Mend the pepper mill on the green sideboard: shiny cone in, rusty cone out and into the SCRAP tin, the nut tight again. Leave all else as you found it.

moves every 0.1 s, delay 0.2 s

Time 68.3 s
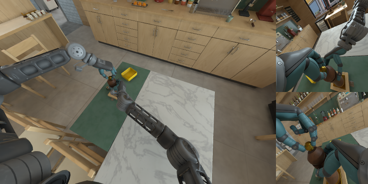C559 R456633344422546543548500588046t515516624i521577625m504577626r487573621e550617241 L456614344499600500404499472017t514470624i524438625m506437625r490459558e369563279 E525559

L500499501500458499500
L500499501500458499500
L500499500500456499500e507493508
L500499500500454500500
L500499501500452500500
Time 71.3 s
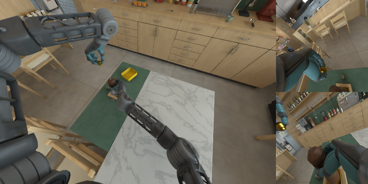C559 R456633344422546543548500588046t515516624i521577625m504577626r488573622e550617241 L443590356501600492600500503018t515470624i524438625m506437625r489457556e404535298 E525559

L461487538493510501500e510502505
L467513532502507501500
L475537524513503500500
L484553514516501499500e468529498
L492559507515500498500e469534498
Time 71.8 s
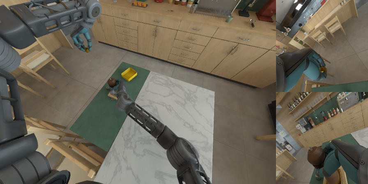C559 R456633344422546543548500588046t515516624i521577625m504577626r488573622e550617241 L425585374499599487599500490017t515470624i524438625m506437625r489457556e406533298 E525559

L497561501515500498500e472535497
L500560495515500498500e473535494
L501558486515501498500e473533491
L501555478513504498500e472531487
L502549470505517499500e468528480
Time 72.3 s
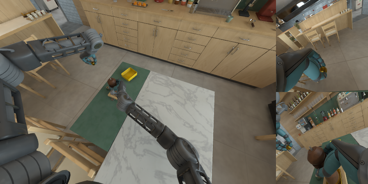C559 R456633344422546543548500588046t515516624i521577625m504577626r488573622e550617241 L421616376502599515599500489017t515470624i524438625m506437625r489457556e391550297 E525559

L504543463497530501500e466526474
L505534456493536503500
R500498500 L506528450492537504500t500485496
R500490500e505491505 L508522447493536505500
R500481501e509482511 L509520445494534505500
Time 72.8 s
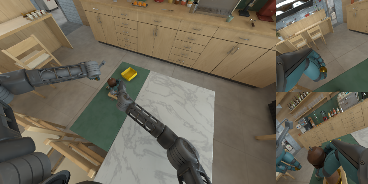C559 R456632344422546543548500588046t515516624i521577625m504577626r488573622e550617241 L423638357508599514586501449017t515470624i524438625m506437625r489457556e374564285 E525559

R501474501e511477514 L509519446495533506500
R501473501e511476514 L508520449496532506500
R500472501e511474514 L506523461497524504500e488505477
R500471501e510472514 L504527475498515503500
R500467502e510467514 L502526488499507501500
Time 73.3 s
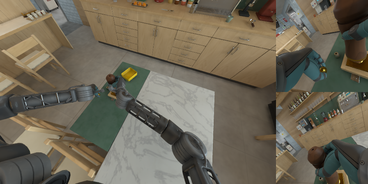C560 R456622344422546543548500588046t515516624i521577625m504577626r488573622e554609247 L427649329502600501541501409017t514470624i524438625m506437625r489457556e361571266 E525559

R501463501e511459515 L501522496500502500500
R500457501e508458514 L500518499
R500453501e506463510 L500512500
R500450501t500516497e505458509 L499506500
R501450500501500500500e506455507
